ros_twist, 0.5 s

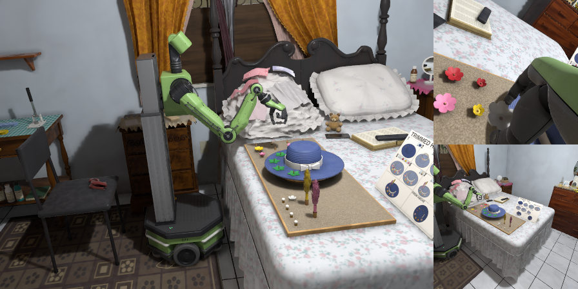R 586 -240 207, 7 -2 -100, 95 -30 7, 27, tips 15 17 124, 14 74 126, 7 43 69, -10 41 62. Base. Camera 139 -2205 872, 5 93 -36, 99 -8 -7

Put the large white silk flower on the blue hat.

twist: {linear: {x: 0.032, y: -0.223, z: 0.020}, angular: {x: 0.00, y: 0.00, z: -0.65}}
gripper: {position: 0.011}
thumb: {thumb_x: 0.000, thumb_y: 0.000, thumb_z: 0.000}
index: {index_x: 0.001, index_y: -0.002, index_z: 0.001}
middle: {middle_x: 0.000, middle_y: 0.000, middle_z: 0.000}
ring: {ring_x: 0.000, ring_y: 0.000, ring_z: 0.000}
cmd_vel: {linear: {x: 0.000, y: 0.000}, angular: {z: 0.000}}
